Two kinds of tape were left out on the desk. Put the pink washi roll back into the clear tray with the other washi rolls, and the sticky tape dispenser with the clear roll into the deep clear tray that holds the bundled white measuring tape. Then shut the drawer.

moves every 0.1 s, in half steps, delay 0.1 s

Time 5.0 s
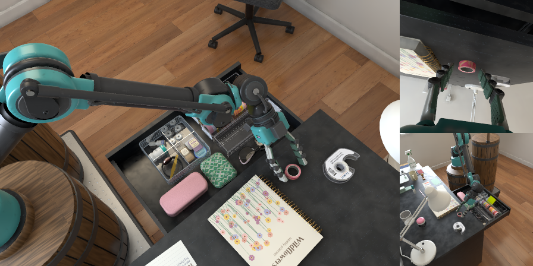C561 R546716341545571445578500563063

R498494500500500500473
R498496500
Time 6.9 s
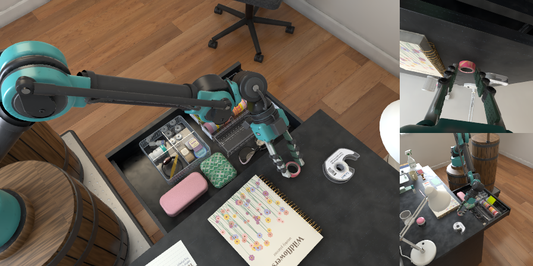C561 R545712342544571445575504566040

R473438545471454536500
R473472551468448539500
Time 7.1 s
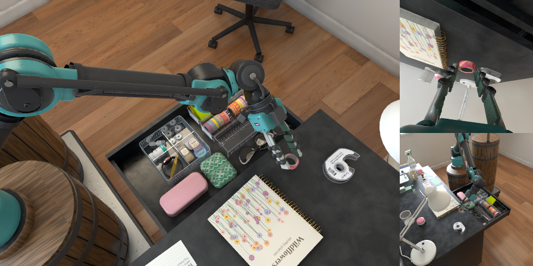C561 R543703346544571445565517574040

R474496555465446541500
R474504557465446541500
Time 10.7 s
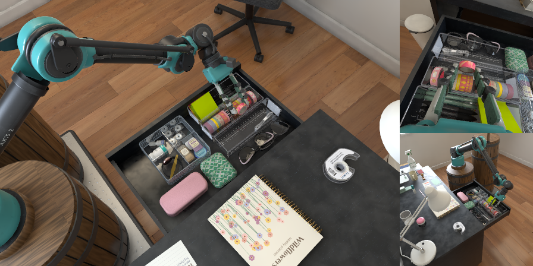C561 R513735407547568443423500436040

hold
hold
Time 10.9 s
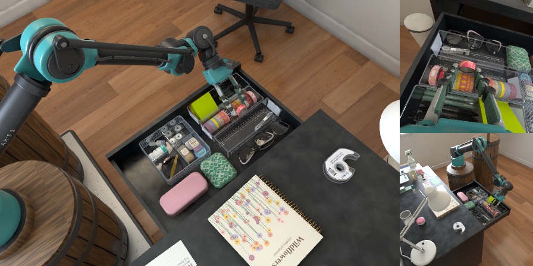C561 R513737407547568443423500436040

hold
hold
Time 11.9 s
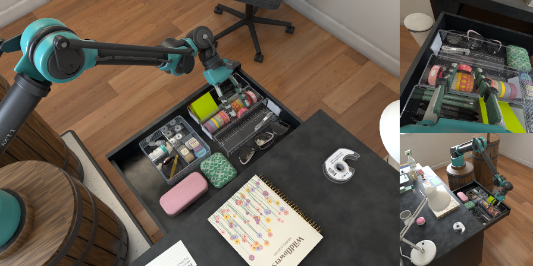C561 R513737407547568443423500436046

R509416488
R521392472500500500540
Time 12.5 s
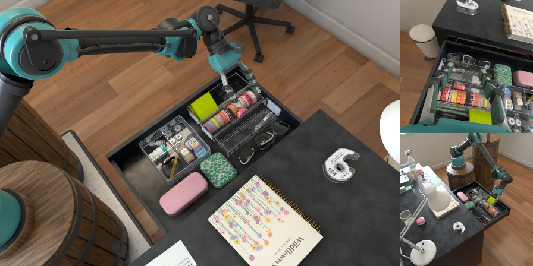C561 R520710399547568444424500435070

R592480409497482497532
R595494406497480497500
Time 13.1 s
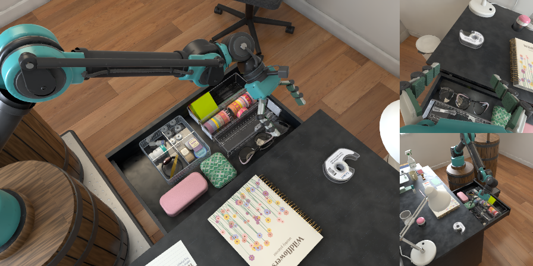C561 R549705370558566453437500423116

R594502410499480496500
R587500414499482496500
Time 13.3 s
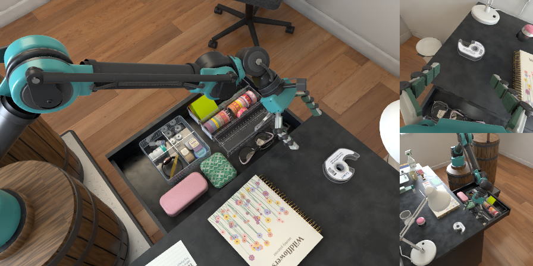C561 R562705358562566457444500417116

R568500432499486496500
R547498452499490496500
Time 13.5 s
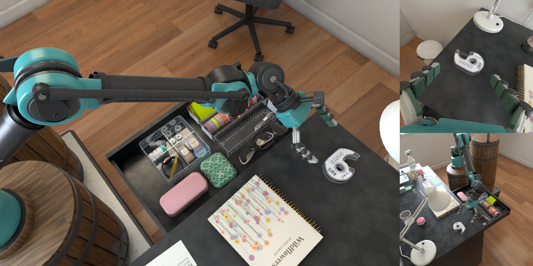C561 R571705349565565461449500414116

R527498476499494498500
R511498488
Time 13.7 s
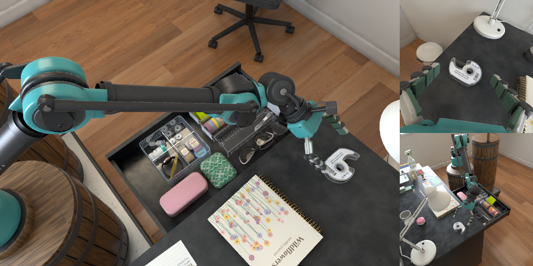C561 R576705345567565463451500413116

hold
hold
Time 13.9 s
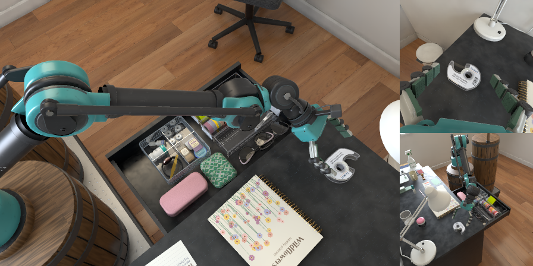C561 R577706344567565463452500412116

hold
R498496500
hold
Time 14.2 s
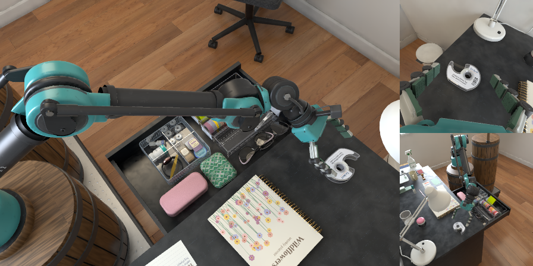C561 R577706344567564463452500412116

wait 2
R504514499
R509532496500502500500
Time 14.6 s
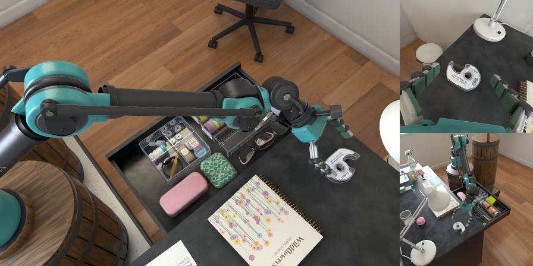C561 R577707344567564463452500412116

R514542495
R512540495
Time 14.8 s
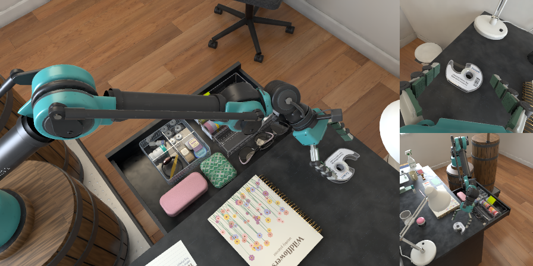C561 R579712344567564462451500413116

R510534494
R507526496
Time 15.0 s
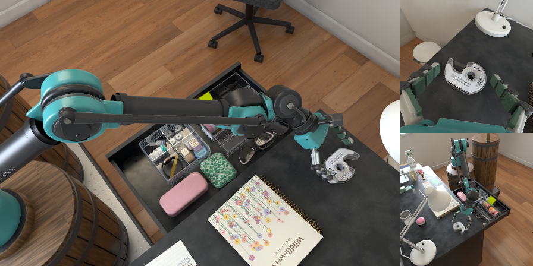C561 R580715343567564462451500413116

R503512497
hold
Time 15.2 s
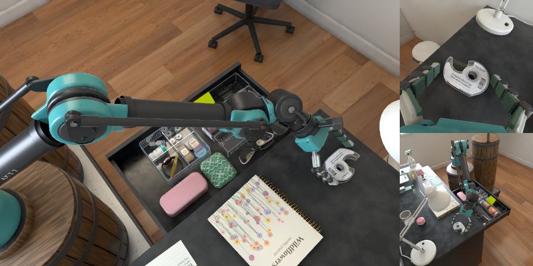C561 R581718343567564462451500413116

R498496500
R498496500500500500482
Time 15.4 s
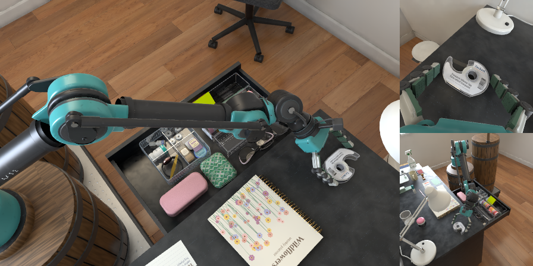C561 R581718343567564462451500413116

hold
R498496500
hold
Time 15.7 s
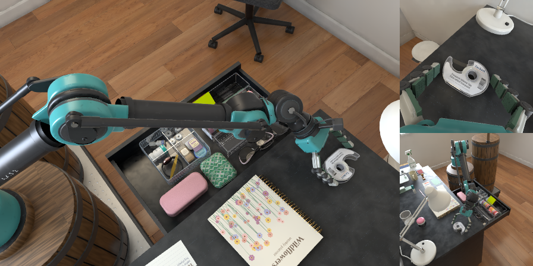C561 R581718343567564462451500413116

hold
hold
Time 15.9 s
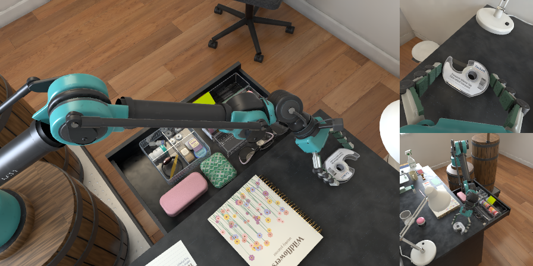C561 R581718343567564462451500413101

hold
R498496500500502498495
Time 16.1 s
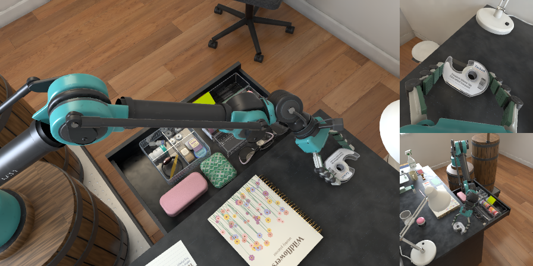C561 R581718343567564462451500413101

hold
R498498501500500500500
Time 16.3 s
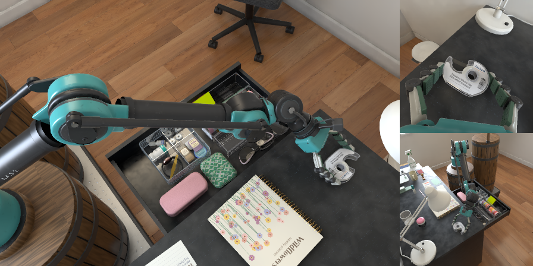C561 R581718343566564462450500413101

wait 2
R493476504
R484454508502500500500
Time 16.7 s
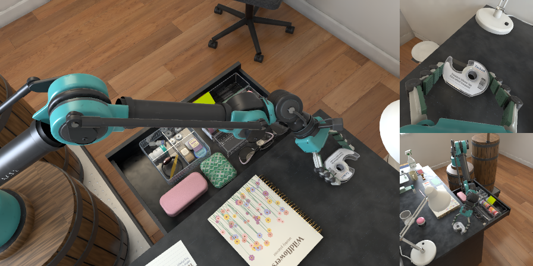C561 R581718343566564462451500413101

R458432521504504507500
R434424535509508514500
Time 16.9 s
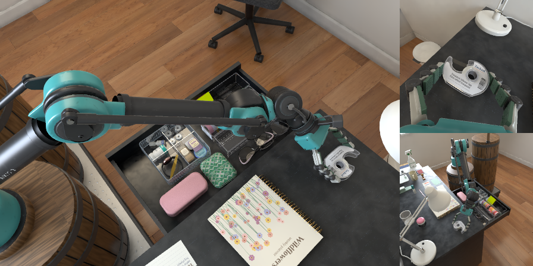C561 R578712344566565462450500413101

R407446552518514527500
R389478557524520537500
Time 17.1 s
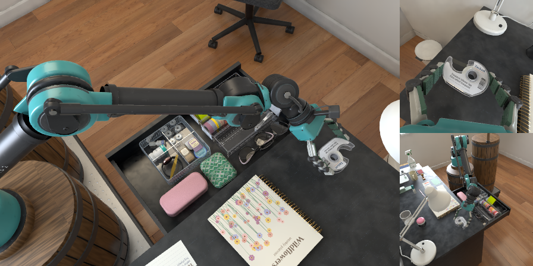C561 R573706347562569463448500414101

R382496564529522542500
R379500565533522543500
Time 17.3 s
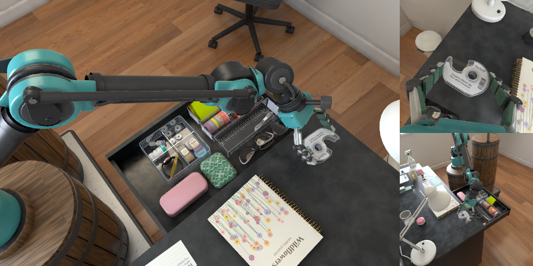C561 R558704355547582466441500420101

R379500565535522542500
R379502567536522540500
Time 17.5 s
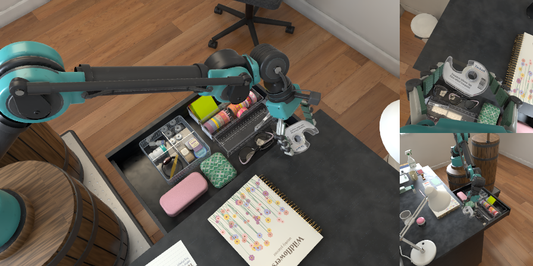C561 R546704362531591474434501425101

R382508570538522540500
R387520567538520538500
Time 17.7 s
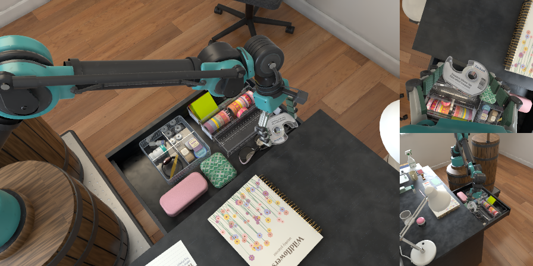C561 R533705369517597484428501430101

R407550560535514533500
R432572551531508526500
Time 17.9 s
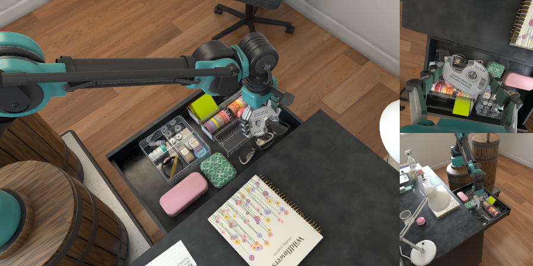C561 R524707375507600493424500434101

R460570536522504520500
R478552521514502512500
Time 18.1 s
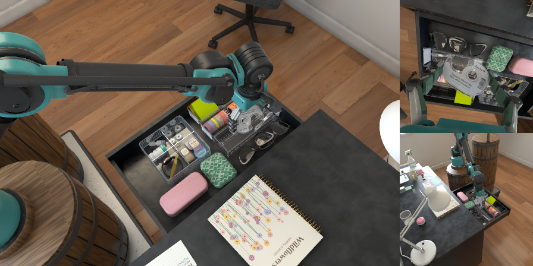C561 R516715380497600504422500437101

R489530510507500506500
R495512505503500503500
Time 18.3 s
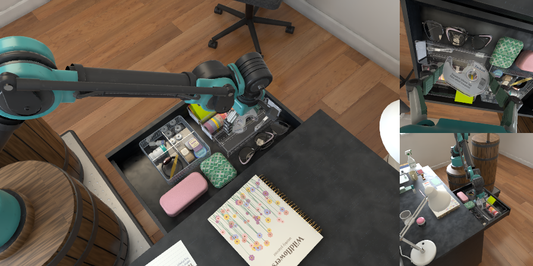C561 R514721383492599509422500438101

R498502501
hold
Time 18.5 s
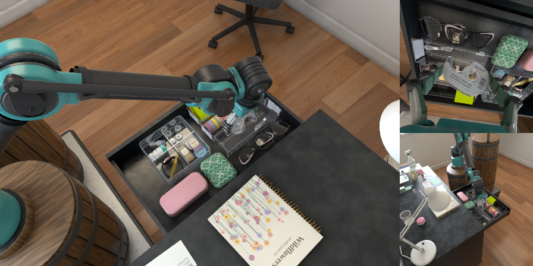C561 R513722383491599511422500437101

hold
hold
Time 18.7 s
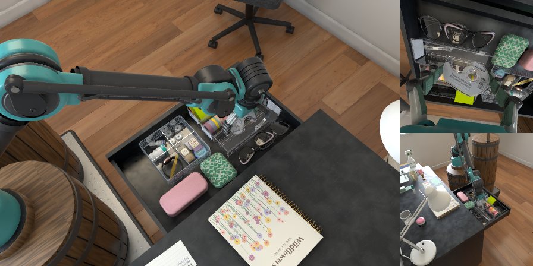C561 R513723383491599511422500438101

R498514500
R499532498
R500546498
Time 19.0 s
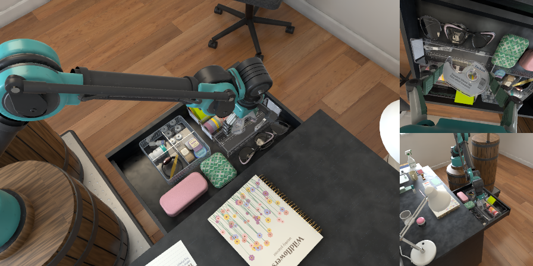C561 R513725383491599511422500438101

R500550500
R498548500
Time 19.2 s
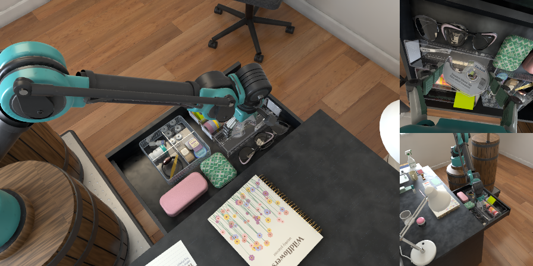C561 R514729383491599511422500438101

R498542500
R498530500
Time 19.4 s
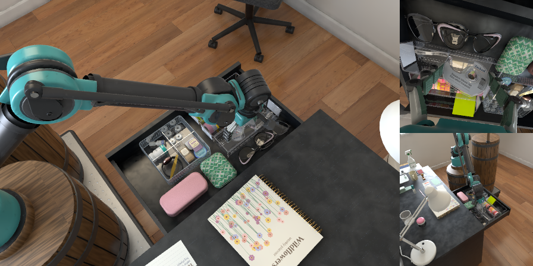C561 R514736383491599511422500438101

R498520500500500500510
R498508500
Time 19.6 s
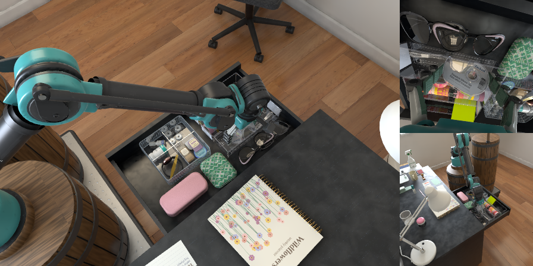C561 R514740383491599511422500438101

R498502500
hold
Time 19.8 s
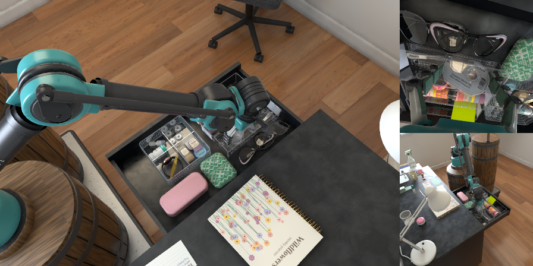C561 R514741383491599511422500438101

hold
hold
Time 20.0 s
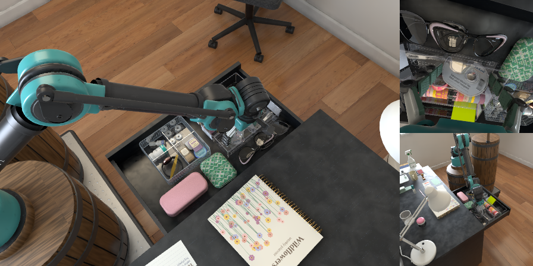C561 R513741383491599511422500438111

hold
hold
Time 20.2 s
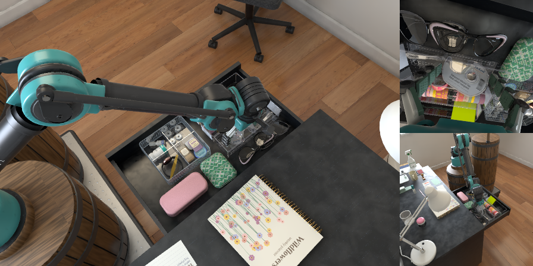C561 R513741383491599511422500438111

hold
hold
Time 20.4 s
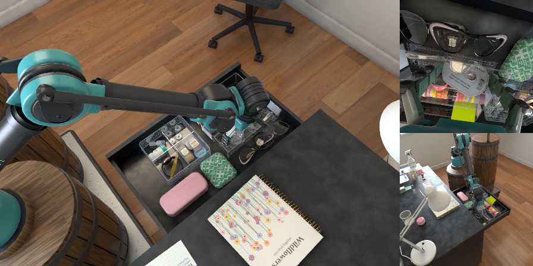C561 R513741383491599511422500438111

R500478500
R500456498
